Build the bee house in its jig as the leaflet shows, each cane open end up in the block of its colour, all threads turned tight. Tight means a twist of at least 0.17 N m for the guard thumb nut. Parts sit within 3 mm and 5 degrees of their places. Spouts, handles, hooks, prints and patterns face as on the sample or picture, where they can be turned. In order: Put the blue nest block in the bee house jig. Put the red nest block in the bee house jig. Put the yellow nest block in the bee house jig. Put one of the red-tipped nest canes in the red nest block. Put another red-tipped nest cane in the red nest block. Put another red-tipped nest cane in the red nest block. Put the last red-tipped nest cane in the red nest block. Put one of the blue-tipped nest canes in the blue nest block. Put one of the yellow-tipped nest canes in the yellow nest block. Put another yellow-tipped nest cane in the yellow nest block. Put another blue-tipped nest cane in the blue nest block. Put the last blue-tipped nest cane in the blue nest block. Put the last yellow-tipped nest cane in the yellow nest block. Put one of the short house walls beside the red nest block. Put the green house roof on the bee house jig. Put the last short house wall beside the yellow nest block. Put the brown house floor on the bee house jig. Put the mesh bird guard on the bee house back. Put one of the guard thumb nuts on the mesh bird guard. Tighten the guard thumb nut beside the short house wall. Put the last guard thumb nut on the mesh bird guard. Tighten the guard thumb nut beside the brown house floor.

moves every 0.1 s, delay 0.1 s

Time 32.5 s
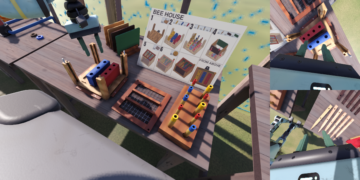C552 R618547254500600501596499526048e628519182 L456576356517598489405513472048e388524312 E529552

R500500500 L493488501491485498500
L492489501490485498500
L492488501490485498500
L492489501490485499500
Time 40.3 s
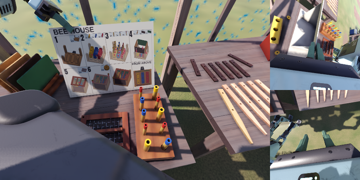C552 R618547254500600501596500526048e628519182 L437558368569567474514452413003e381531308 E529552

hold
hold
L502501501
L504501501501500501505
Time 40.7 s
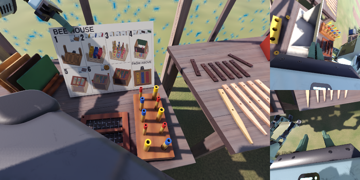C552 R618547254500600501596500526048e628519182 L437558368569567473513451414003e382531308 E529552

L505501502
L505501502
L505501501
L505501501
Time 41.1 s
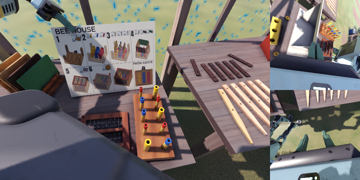C552 R618547254500600501596500526048e628519182 L439558368569567473513451414003e383530309 E529552

hold
hold
hold
L508501502
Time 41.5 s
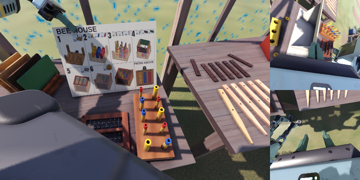C552 R618547254500600501596500526048e628519182 L440558368569567473513451414003e383530309 E529552

L517501504502499500500
L522500504
L522500504
L521500505
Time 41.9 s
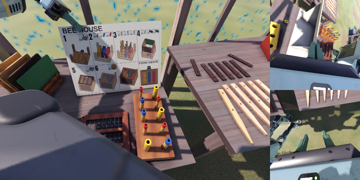C552 R618547254500600501596500526048e628519182 L448558370569567473513452413003e386530312 E529552

L521500505
L522500505
L522500505502498501500
L520501505
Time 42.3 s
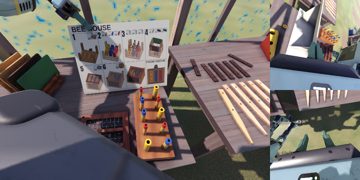C552 R618547254500600501596500526048e628519182 L456558371569567473513452413003e390529314 E529552

L518501504
L511501503
hold
hold
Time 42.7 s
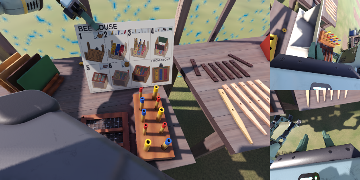C552 R618547254500600501596500526048e628519182 L461558372569567474514452413003e393528316 E529552

hold
L500500500501499501540
L500500500501499501540
L500500500501499500540
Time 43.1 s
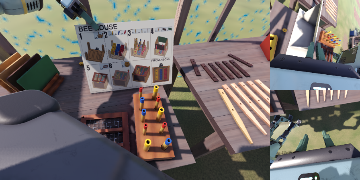C552 R618547254500600501596500526048e628519182 L462558372569568474514452413017e393528316 E529552

L500500500501500500540
hold
L500500501500500500500
hold
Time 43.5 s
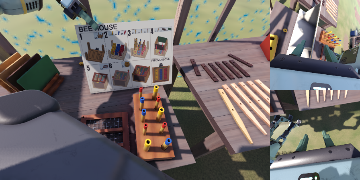C552 R618547254500600501596500526048e628519182 L462558372569568475515453413064e393528316 E529552

hold
L499499500
L493493502
L486487505
L484485508502500501500
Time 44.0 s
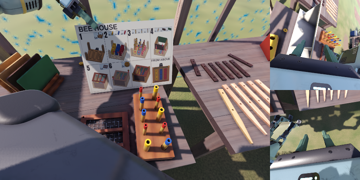C552 R618547254500600501596500526048e628519182 L460557373569568475515453413064e393528316 E529552

L486488510504499502500
L490494514509498503500
L494500518513498505500
L495502520515498506500
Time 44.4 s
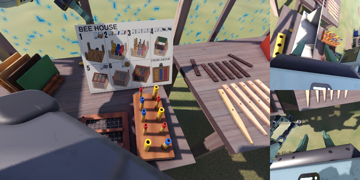C552 R618547254500600501596500526048e628519182 L454552379567572483518463409064e393526316 E529552

L496503521516498506500
L495504521517497506500
L495506520516497506500
L496512521513497505500e497499497
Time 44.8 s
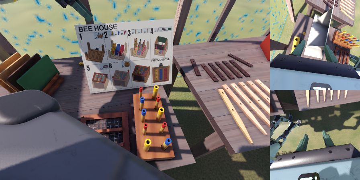C552 R618547254500600501596500526048e628519182 L453554386561579501522484404064e392525315 E529552

L497521521510498504500
L497533518506499502500
L497545515
L498549514
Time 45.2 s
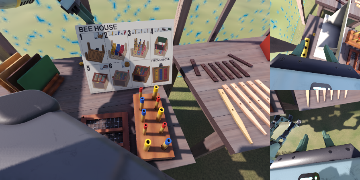C552 R618547254500600501596500526048e628519182 L451563395557581515526500403064e392527315 E529552

L499548513
L499545512e511514509
L499541510e511512507
L499533508
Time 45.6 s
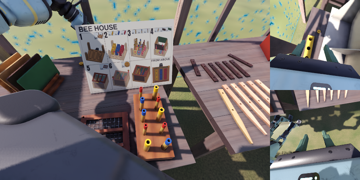C552 R618547254500600501596500526048e628519182 L450586401557581515526500403064e397535320 E529552

L499526506
L500519504
L500512501
L500506500
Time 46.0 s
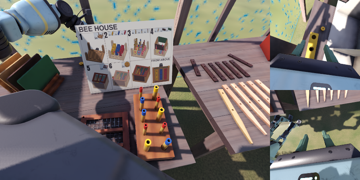C552 R618547254500600501596500526048e628519182 L450596403557581515526500403064e400539321 E529552

L500502500
hold
hold
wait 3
L499506502500501500486
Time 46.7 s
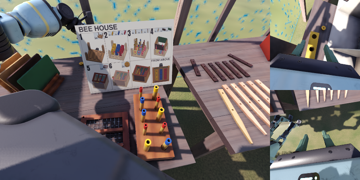C552 R618547254500600501596500526048e628519182 L450598403557581516526500403064e400540321 E529552

L499511503499501500500
L499515502499501500500
L500516501
L500517501
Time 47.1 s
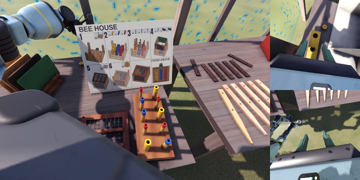C552 R618547254500600501596500526048e628519182 L450602404557581514525499403050e402542322 E529552

L500515501
L500509500
hold
hold
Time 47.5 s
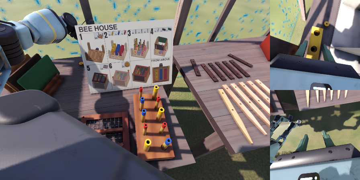C552 R618547254500600501596500526048e628519182 L450608404557581514525499403050e404546323 E529552

L500499500500500500476
hold
hold
hold
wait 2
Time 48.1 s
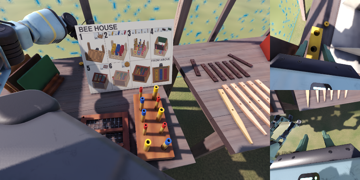C552 R618547254500600501596500526048e628519182 L450607404557581514525499403050e404545323 E529552

hold
hold
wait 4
L499499500
L498492499
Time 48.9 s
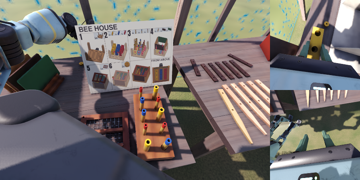C552 R618547254500600501596500526048e628519182 L450607404557581514525499403036e404545323 E529552

L495482497
L487473493
L478468488e475483488
L473465484e471482484
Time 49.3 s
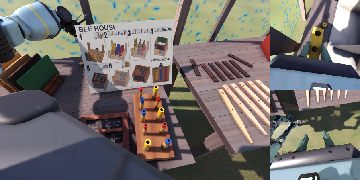C552 R618547254500600501596500526048e628519182 L445599402557581514525500403036e399542321 E529551

L472464482499500499500
L474462482
L476462481
L478460480
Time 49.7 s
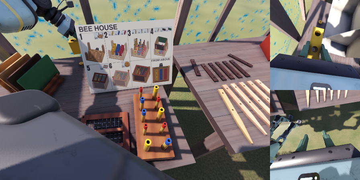C552 R618547254500600501596500526048e628519182 L434583395557581514525499403036e387536313 E529552

L480460479
L482459479
L483460480
L486468484
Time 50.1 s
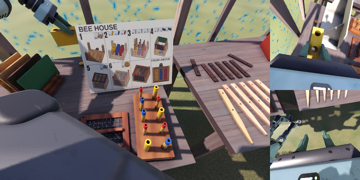C552 R618547254500600501596500526048e628519182 L424563385557581514525499403036e376534303 E529552

L490477488
L495489494
hold
L501500500
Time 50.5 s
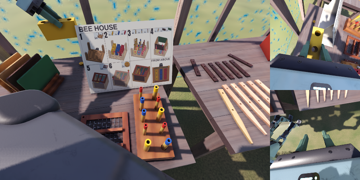C552 R618547254500600501596500526048e628519182 L421557381557581514525499403036e375534301 E529552

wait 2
L500499500
B500499503
B498497512
B497494524
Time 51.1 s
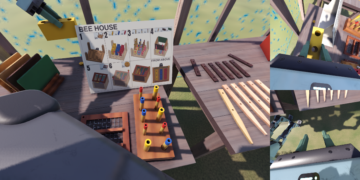C552 R618547254500600501596500526048e628519182 L422557381557581514525499403036e375533302 E529552

B495490537
B494487548
B493484558
B492482565
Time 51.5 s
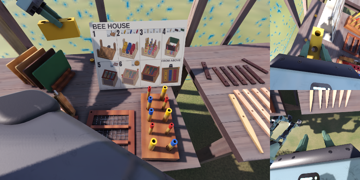C552 R618547254500600501596500526048e628519182 L422557381557581514525499403036e375533301 E529552

B492481571
B492480574
B491480576
B491480576
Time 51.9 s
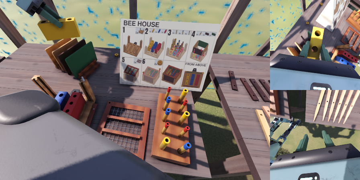C552 R618547254500600501596500526048e628519182 L422557382557581514525499403036e375534302 E529552

B492481572
B493482566
B493484560
B494487551
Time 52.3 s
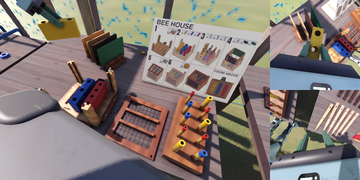C552 R618547254500600501596500526048e628519182 L422557382557581514525499403036e375534302 E529551

B495490540
B496493528
B498496516
hold
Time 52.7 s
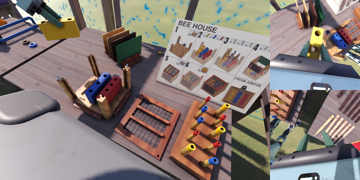C552 R618547254500600501596500526048e628519183 L422557382557581514525499403036e375534301 E529552

hold
hold
hold
hold
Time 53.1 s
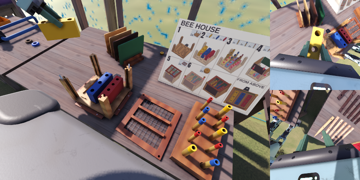C552 R618547254500600501596500526048e628519182 L422557381557581514525499403036e375533301 E529552

hold
hold
L503500496500505500500
L505499492500511500500
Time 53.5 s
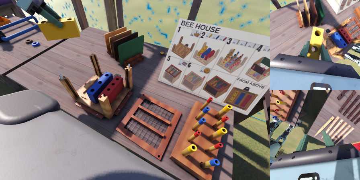C552 R618547254500600501596500526048e628519182 L422557381557581513524499403036e375533302 E529552

L508499489500515501500
L509500488500518501500
L509500487500519501500
L508500487499519500500
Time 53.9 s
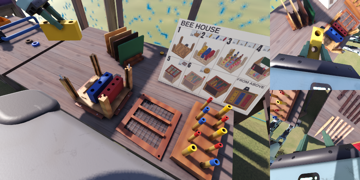C552 R618547254500600501596500526048e628519182 L425557377558581499500499400036e377533304 E529552

L508499486499519500500
L508499487500519501500
L508500487500518501500
L508500487500518501500
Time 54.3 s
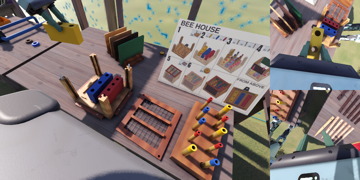C552 R618547254500600501596500526048e628519182 L429557370554582481469498405036e382531308 E529552

L508500487500519501500
L508499487499519501500e510495506
L507500487499519500500e509493505
L507499487500519500500e509496507
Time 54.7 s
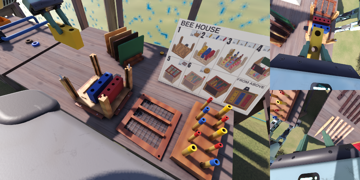C552 R618547254500600501596500526048e628519182 L432557365547582468446498416036e385530311 E529552

L507499487500518501500e509497507
L507500488500518501500
L506500488500519501500
L506499488500519501500e509489504
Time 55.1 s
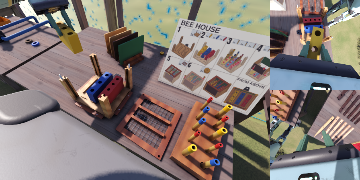C552 R618547254500600501596500526048e628519182 L435557359535583456425497434036e388528313 E529552

L506499489499518501500e509483501
L506499489500518500500e509480501
L506500489500519501500e510481501
L506499489500519501500e511482501
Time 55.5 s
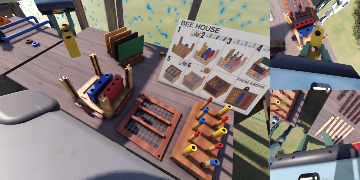C552 R618547254500600501596500526048e628519182 L438557354521583447409496458036e392522314 E529552

L506500490500519501500e512482501
L505501490500518501500e511484501
L505500491500518501500e511486501
L505501492500518501500e511488501
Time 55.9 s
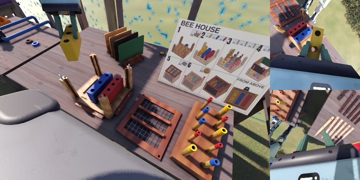C552 R618547254500600501596500526048e628519182 L440558350504583444401495485036e397515315 E529552

L505501492500519501500e511490502
L504502492499519501500e510491501
L504502493499518500500e509492501
L504503493500518501500e508494501
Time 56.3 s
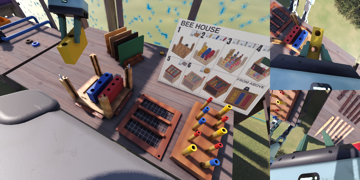C552 R618547254500600501596500526048e628519182 L442559346485582445402494517036e403509316 E529552

L503504494500519501500e507495501
L504506494500518501500
L508515490500514500500e502507504
L510528487500511500500e498519507
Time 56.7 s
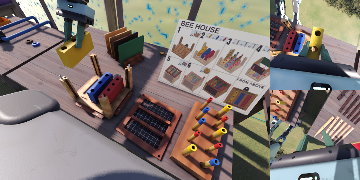C552 R618547254500600501596500526048e628519182 L444563342471582451410493542036e405509317 E529551

L506541491e497525509
L502550497
L500552500500500500500
L500549500
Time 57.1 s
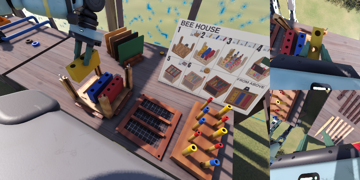C552 R618547254500600501596500526048e628519182 L446580340468582452412493546036e404517319 E529552

L500540500500500500500
L500531500e506509505
L500522500
L500514501
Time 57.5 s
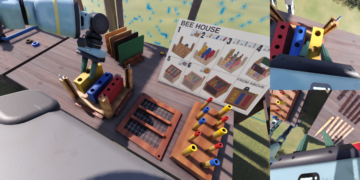C552 R618547254500600501596500526048e628519182 L446597340468582452412493547036e407525322 E529552

L500507501
L500502500
hold
hold
hold
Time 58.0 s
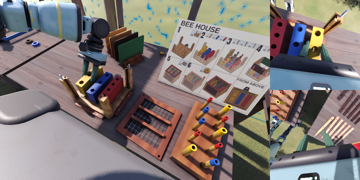C552 R618547254500600501596500526048e628519182 L446599340468582452412493547036e407526323 E529552

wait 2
L501503498
L502506496500501500500e501506502
L502506495e498509501
L502504495499500500500e497507500
L500503498498500499500
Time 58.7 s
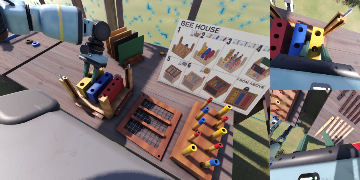C552 R618547254500600501596500526048e628519182 L446601338468582452412493547036e406527323 E529551

L499502502497500497500
L498503503497500496500
L499502503497500497500
L499502502
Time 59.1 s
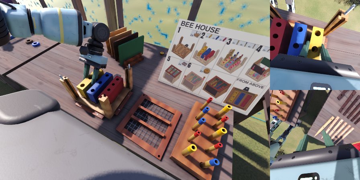C552 R618547254500600501596500526048e628519182 L446603339471581449412498547036e405530323 E529552

hold
L500500500
L500500500500500500500
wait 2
L500500500500500500512
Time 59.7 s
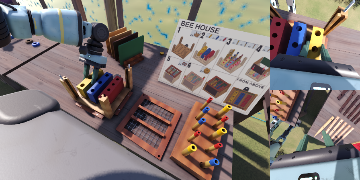C552 R618547254500600501596500526048e628519182 L446604339472580448412500547036e406531323 E529552

hold
hold
hold
hold
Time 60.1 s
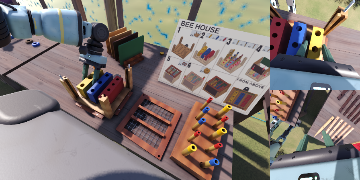C552 R618547254500600501596500526048e628519182 L446604339472580448412500547048e406531323 E529552

hold
L501493499
L502480498
L510472493500501499500
L523472485
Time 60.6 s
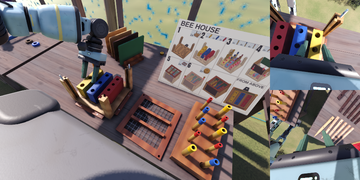C552 R618547254500600501596500526048e628519182 L448597338472581448412500548048e405528322 E529552

L530479481501505497500
L530488482503511495500e511489502
L532494480504514493500e512489502
L538496476504514492500e517491504
